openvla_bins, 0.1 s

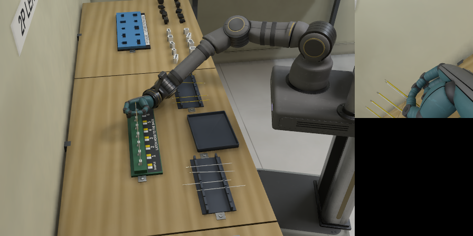R -122 -7 1188, 13 51 -85, -99 12 -8, 0, tips 15 34 91, 17 43 92, 5 37 56. Base. Camera 1647, 0 -78 -63

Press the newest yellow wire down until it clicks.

128 129 128 128 128 128 0 128 129 127 128 127 127 128 128 128 128 128 128
